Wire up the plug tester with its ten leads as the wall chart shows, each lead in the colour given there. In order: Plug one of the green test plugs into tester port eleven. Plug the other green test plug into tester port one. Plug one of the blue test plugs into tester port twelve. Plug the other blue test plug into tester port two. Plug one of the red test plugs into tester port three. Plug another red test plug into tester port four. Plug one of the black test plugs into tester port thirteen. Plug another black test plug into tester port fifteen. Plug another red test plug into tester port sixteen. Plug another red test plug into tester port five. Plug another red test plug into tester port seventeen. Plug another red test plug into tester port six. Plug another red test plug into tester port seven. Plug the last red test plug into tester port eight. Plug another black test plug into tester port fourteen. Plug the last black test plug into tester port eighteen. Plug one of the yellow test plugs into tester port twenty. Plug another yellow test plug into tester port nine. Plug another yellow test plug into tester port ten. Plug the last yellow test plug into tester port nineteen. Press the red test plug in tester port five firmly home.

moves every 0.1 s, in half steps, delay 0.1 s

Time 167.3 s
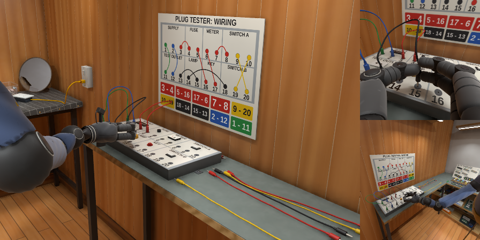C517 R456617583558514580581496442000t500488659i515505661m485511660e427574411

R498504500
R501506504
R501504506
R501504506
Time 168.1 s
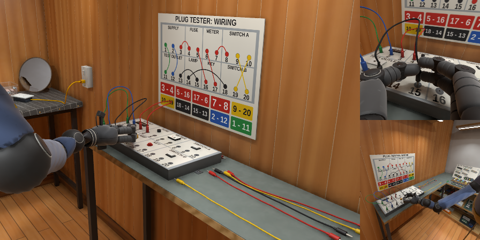C517 R457620583559513580581496441000t500488659i515505661m485511660e425575412

hold
R498500500
hold
Rt500504498i500497498m500496498
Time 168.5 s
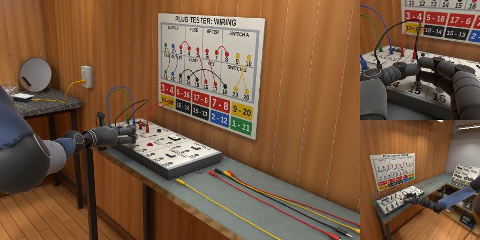C517 R457620583559513580581496441000t500488659i515505661m485511660e425576412

R496500501t500505497i500496497m500495497
R496504499t500508495i500494496m500493496
R496508499t500510494i500492495m500491495
R496510499t500511493i500492495m500490495
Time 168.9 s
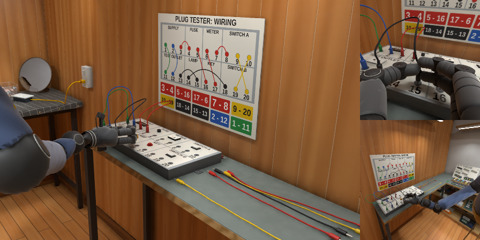C517 R457621583559513580581496441000t500488659i515504660m485512660e425576412

R496512499
R496510499
R496514499e505500503
R498516498e505500503
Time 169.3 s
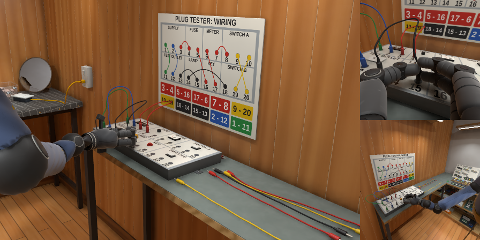C517 R457622583559512580581496441000t500488659i515504660m485512661e425576413

R498518498i500492495
hold
hold
R496504499
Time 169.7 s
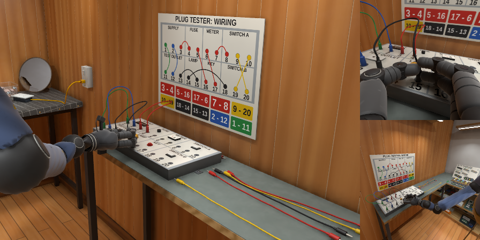C517 R457623583559512580581496441000t500488659i515504660m485512661e425576413

R496498499
R496496499
hold
hold
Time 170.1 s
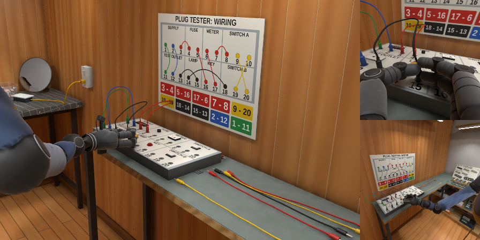C517 R457623583559513580581496441000t500488659i515504660m485512661e425576413

Rt500509494i500494496m500491495
Rt500503497i500502498m500496497
Rt500496500i500510500m500503499
Rt500493500i500512500m500505499
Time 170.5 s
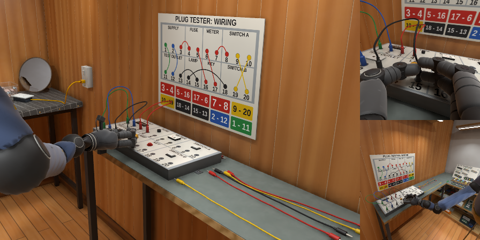C517 R457623583559513580581496441002t500487658i515510659m485513660e425576413

Rt500493500i500511501m500506499
Rt500496500i500506501m500504500
Rt500499500m500501500
hold
